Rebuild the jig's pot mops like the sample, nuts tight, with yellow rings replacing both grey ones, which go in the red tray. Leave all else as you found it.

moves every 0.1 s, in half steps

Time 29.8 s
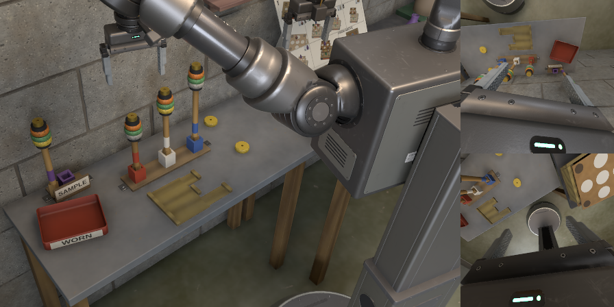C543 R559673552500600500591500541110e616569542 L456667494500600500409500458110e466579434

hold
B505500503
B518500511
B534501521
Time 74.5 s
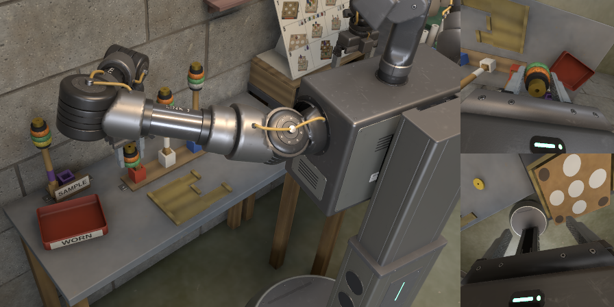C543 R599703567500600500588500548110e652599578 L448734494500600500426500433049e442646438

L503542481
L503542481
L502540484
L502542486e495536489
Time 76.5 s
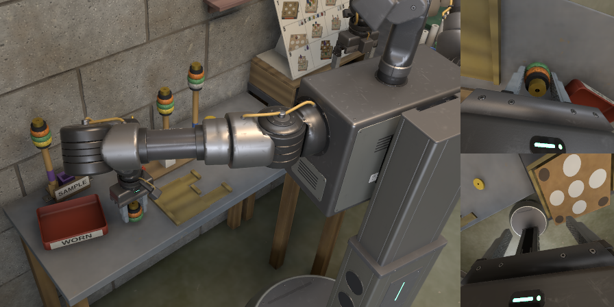C543 R599703567500600500588500548110e652600578 L448778486500600500426500433049e439672438

hold
hold
L500498500
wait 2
L500502500
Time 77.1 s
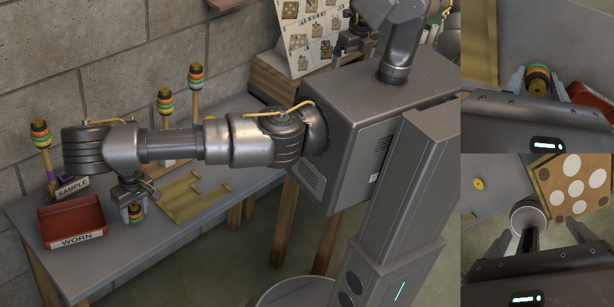C543 R599703567500600500588500548110e652600578 L449779486500600500426500433049e439672438

L500506500
L500508500
L500508500e501510497
L500508500e502516495
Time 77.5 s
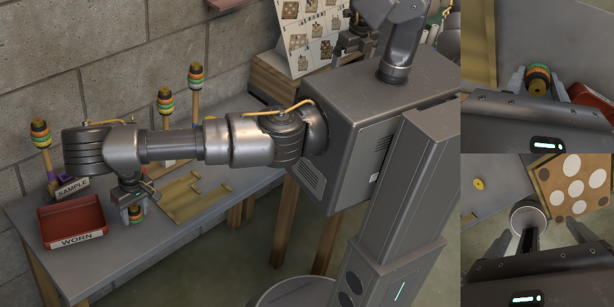C543 R599703567500600500588500548110e652599578 L448780486500600500426500433049e439673439

L500500500e499498498
hold
hold
hold
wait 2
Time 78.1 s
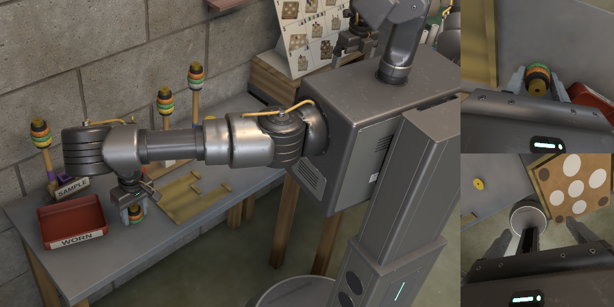C543 R599703567500600500588500548110e652599578 L448780486500600500426500433049e439673439

L501500502500500500512
hold
hold
hold
L500498500
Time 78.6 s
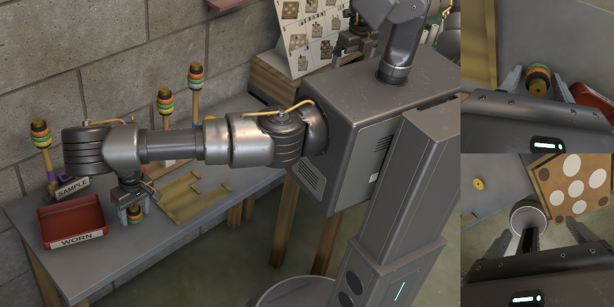C543 R599703567500600500588500548110e652599578 L448780486500600500426500433061e439673439

L500490500
L500476500
L500454500
L500432500500502500500
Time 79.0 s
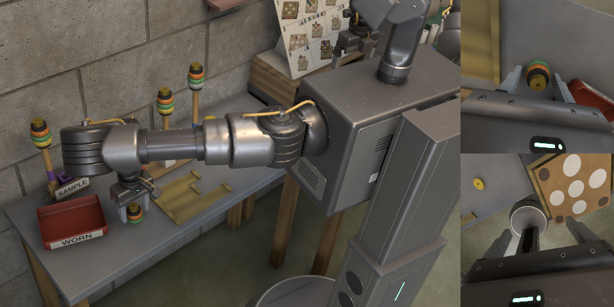C543 R599703567500600500588500548110e652599578 L448776486500600500426500433061e439671437

L500408504
L500394509500504500509
L498386516
L499386522500504500500e502454499
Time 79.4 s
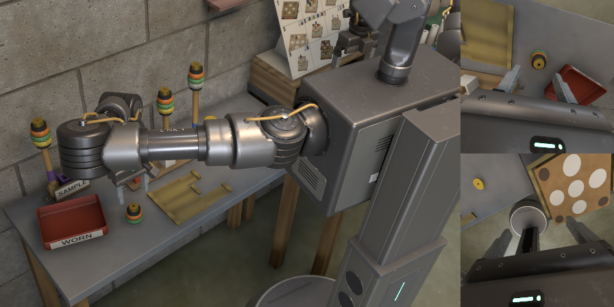C543 R599703567500600500588500548110e652599578 L448756488500600500424500435070e440665432

L498386531e502440519
L497390538498504501500e502424530
L497390543e506416539
L496392545e511412541
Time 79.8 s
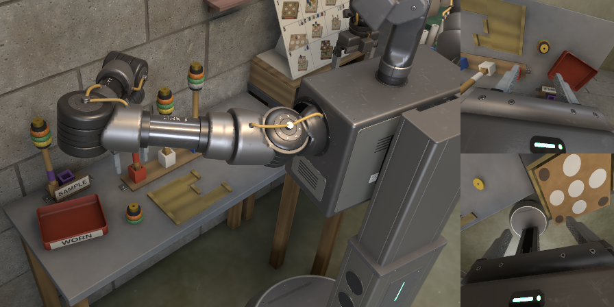C543 R599703567500600500588500548110e652600578 L448733495500600501423500437070e441652437

L496398554499502498500e515414550
L496410565499504498500e522408560
L494428581500504500500e523422577
L493450593500504500500e522444589
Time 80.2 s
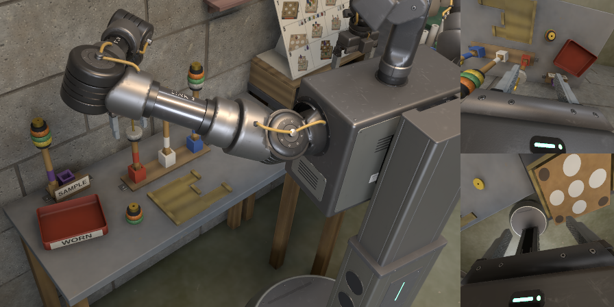C543 R599703567500600500588500548110e652599578 L447715507500600500422500438070e445634448

L494476590500504500500e517468589
L493500578
L495526548
L496546526
